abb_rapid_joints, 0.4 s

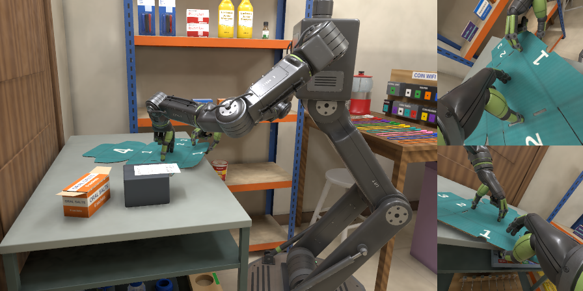R joints 13 34 -63 117 -36 -56 87, 423 -55 20, 49 26 -83, 87 -1 50, 43, tips 15 17 125, 24 75 125, 6 75 125, -10 40 66, -22 39 60. L joints 47 18 -48 68 73 -70 -62, 533 48 16, 9 -1 -100, -3 100 -1, 91, tips 15 7 124, 23 -100 125, 6 -99 125, -10 -40 66, -21 -40 59. Torso joints 422. Base. Camera 214 1235 372, 10 -96 -26, -99 -11 2
T_ROB_R: MoveAbsJ [13.4,34.0,-62.7,116.6,-35.7,-56.5,87.2], vmax, fine, tool0;
T_ROB_R: g_MoveTo 43.1;
T_ROB_R: Set_thumb [14.7,16.8,124.8];
T_ROB_R: Set_index [23.9,74.8,125.1];
T_ROB_R: Set_middle [6.2,75.0,125.2];
T_ROB_R: Set_ring [-10.3,40.0,66.0];
T_ROB_R: Set_little [-21.6,38.9,60.1];
T_ROB_L: MoveAbsJ [47.4,17.9,-48.1,67.8,73.1,-69.5,-61.7], vmax, fine, tool0;
T_ROB_L: g_MoveTo 91.4;
T_ROB_L: Set_thumb [15.2,7.0,123.9];
T_ROB_L: Set_index [22.9,-100.1,124.9];
T_ROB_L: Set_middle [6.4,-98.8,124.5];
T_ROB_L: Set_ring [-10.1,-40.2,66.2];
T_ROB_L: Set_little [-21.2,-39.6,59.1];
Set_torso [422.0];
Set_base [0.0,0.0,0.0];

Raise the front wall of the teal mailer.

T_ROB_R: MoveAbsJ [25.4,33.9,-60.6,119.4,-9.9,-64.9,77.1], vmax, fine, tool0;
T_ROB_R: g_MoveTo 29.6;
T_ROB_R: Set_thumb [15.4,23.0,123.8];
T_ROB_R: Set_index [23.8,74.8,124.8];
T_ROB_R: Set_middle [6.2,74.9,125.2];
T_ROB_R: Set_ring [-10.4,40.1,65.9];
T_ROB_R: Set_little [-21.4,38.9,60.1];
T_ROB_L: MoveAbsJ [46.7,17.4,-48.5,66.0,72.8,-68.8,-63.2], vmax, fine, tool0;
T_ROB_L: g_MoveTo 76.6;
T_ROB_L: Set_thumb [14.5,-1.2,124.9];
T_ROB_L: Set_index [23.8,-100.3,125.0];
T_ROB_L: Set_middle [6.3,-98.1,125.2];
T_ROB_L: Set_ring [-10.2,-40.2,65.7];
T_ROB_L: Set_little [-21.6,-39.6,58.4];
Set_base [0.0,0.2,0.0];
